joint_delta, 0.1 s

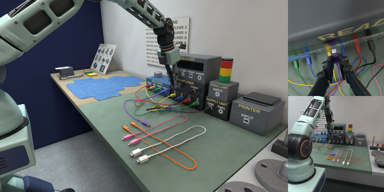R joints 6 49 18 67 -19 49 15, 734 50 114, 31 1 -95, 0 -100 -1, 15. Torso joints 304. Base. Camera 131 -537 355, 54 77 -35, 81 -58 -3

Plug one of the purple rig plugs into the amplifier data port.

R498510500481500507497485 B500500500
